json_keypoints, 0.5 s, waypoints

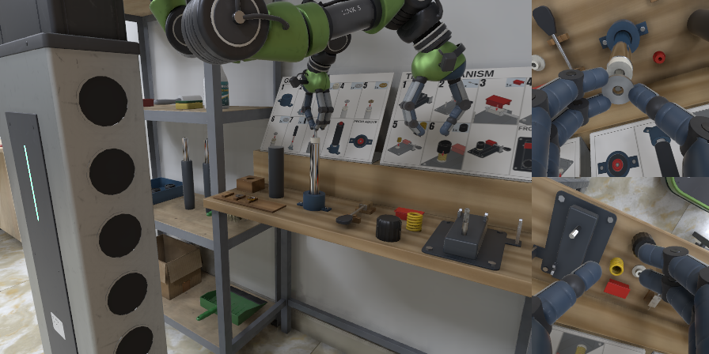R 372 -401 264, 0 0 -100, -50 86 0, 30, tips 0 -24 145, 12 23 147, -12 23 147. L 497 -72 244, -1 -3 -100, 40 92 -3, 14, tips 0 15 145, 12 -18 146, -12 -14 146. Base. Camera -339 -568 337, 75 61 -24, 63 -78 -1
{"right": {"points": [372.3, -400.7, 383.7, 384.3, -422.1, 263.7, 359.4, -379.3, 263.8], "thumb": [0.0, -24.1, 145.2], "index": [11.5, 22.6, 146.7], "middle": [-11.5, 22.6, 146.7]}, "left": {"points": [497.6, -68.5, 363.6, 503.4, -56.7, 243.1, 489.8, -88.0, 244.3], "thumb": [0.0, 15.2, 144.5], "index": [11.5, -17.9, 146.1], "middle": [-11.5, -14.3, 146.1]}, "base": [0.0, 0.0, 0.000]}

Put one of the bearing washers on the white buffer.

{"right": {"points": [372.3, -400.5, 383.7, 384.5, -422.3, 263.7, 359.3, -378.9, 263.7], "thumb": [0.0, -24.3, 145.2], "index": [11.5, 22.9, 146.8], "middle": [-11.5, 22.9, 146.8]}, "left": {"points": [497.8, -67.9, 348.6, 501.0, -62.6, 228.3, 492.9, -81.3, 229.0], "thumb": [0.0, 7.2, 141.8], "index": [11.5, -8.4, 143.2], "middle": [-11.5, -9.1, 144.3]}, "base": [0.1, 0.0, 0.000]}
